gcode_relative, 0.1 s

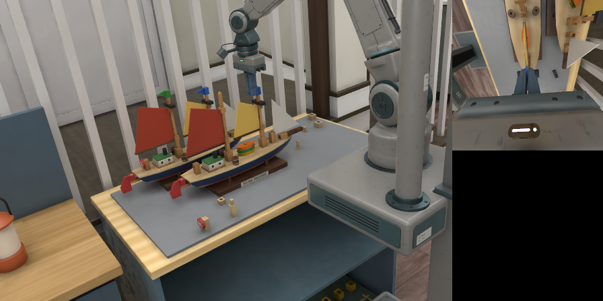R 524 105 281, 1 -1 -100, 100 -1 1, 3. Base. Camera -566 868 703, 78 -46 -42, -55 -82 -13

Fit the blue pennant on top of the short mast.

G91 G1 X0.0 Y0.1 Z2.5 A0.2 B0.0 C0.0 S0.5
